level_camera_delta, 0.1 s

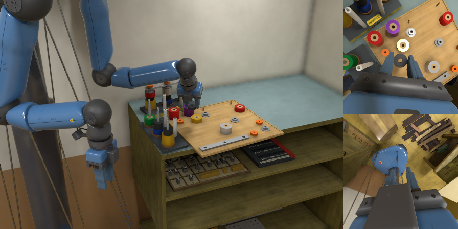R -203 684 915, 0 100 0, -35 0 -94, 30. L 78 693 1449, 13 88 46, 96 0 -27, 37. Base. Camera 808, -1 46 89, 100 1 0

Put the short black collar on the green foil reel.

R500500500 L461469502501490500492 B500500500
